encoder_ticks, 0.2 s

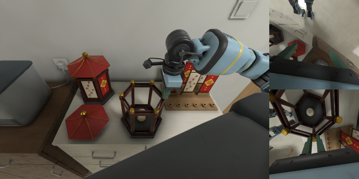R joints 87 61 -68 126 -90 101 -4, 362 -273 216, 1 1 -100, 92 -38 1, 16. L joints 124 56 -75 132 -57 105 -97, 269 227 371, 0 0 -100, 0 100 0, 110. Torso joints 502. Base. Head -23 46. Camera 107 -30 579, 64 -27 -72, -39 -92 0
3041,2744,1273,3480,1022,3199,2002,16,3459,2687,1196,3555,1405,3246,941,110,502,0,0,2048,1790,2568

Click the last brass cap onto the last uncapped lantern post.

3032,2747,1267,3480,1012,3190,1997,0,3462,2684,1197,3552,1406,3247,943,110,502,0,0,2048,1791,2568
